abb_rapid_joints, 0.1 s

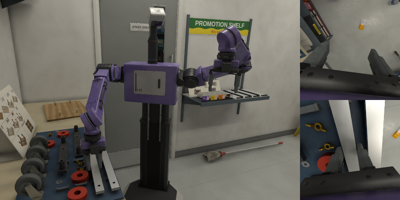R joints 107 -12 4 46 19 -70 -1, 645 -116 35, 0 0 -100, -56 83 0, 35. L joints 151 68 55 97 58 142 151, 437 392 357, 0 0 -100, 0 100 0, 94. Torso joints 780. Base. Camera 1354 279 550, -94 -21 -27, -22 97 2
T_ROB_R: MoveAbsJ [106.5,-12.0,4.1,46.5,18.6,-70.4,-1.4], vmax, fine, tool0;
T_ROB_R: g_MoveTo 35.4;
T_ROB_L: MoveAbsJ [151.5,68.3,54.5,97.5,57.8,142.2,151.0], vmax, fine, tool0;
T_ROB_L: g_MoveTo 94.0;
Set_torso [779.5];
Set_base [0.0,0.0,0.0];

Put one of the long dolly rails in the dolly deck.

T_ROB_R: MoveAbsJ [106.0,-12.1,4.1,46.1,18.5,-70.2,-1.4], vmax, fine, tool0;
